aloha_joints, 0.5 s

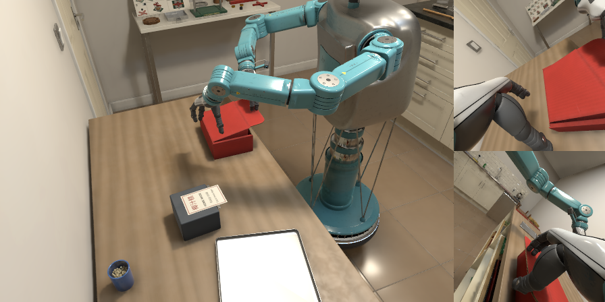R joints 83 27 -86 101 94 -31 -21, 454 81 102, 4 39 -92, 10 92 39, 64, tips 15 7 125, 21 86 125, 4 86 125. L joints 94 38 -77 61 104 -68 -35, 637 229 145, -3 -1 -100, -57 82 1, 96, tips 15 12 123, 21 -101 126, 4 -107 125. Torso joints 282. Base. Camera 683 1171 769, -8 -78 -62, -99 15 -6
[1.647, 0.658, -1.348, 1.062, 1.807, -1.181, -0.612, 1.00, 0.015, 0.012, 0.123, 0.021, -0.101, 0.126, 0.004, -0.107, 0.125, 1.453, 0.468, -1.499, 1.758, 1.639, -0.549, -0.360, 0.66, 0.015, 0.007, 0.125, 0.021, 0.086, 0.125, 0.004, 0.086, 0.125, 0.282, 0.000, 0.000, 0.000]

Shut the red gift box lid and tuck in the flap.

[1.599, 0.283, -1.278, 0.557, 1.849, -1.276, -1.199, 1.00, 0.015, 0.012, 0.123, 0.021, -0.106, 0.124, 0.004, -0.106, 0.125, 1.443, 0.466, -1.505, 1.756, 1.628, -0.543, -0.360, 0.66, 0.015, 0.008, 0.125, 0.021, 0.086, 0.126, 0.004, 0.086, 0.125, 0.282, 0.000, 0.000, 0.000]
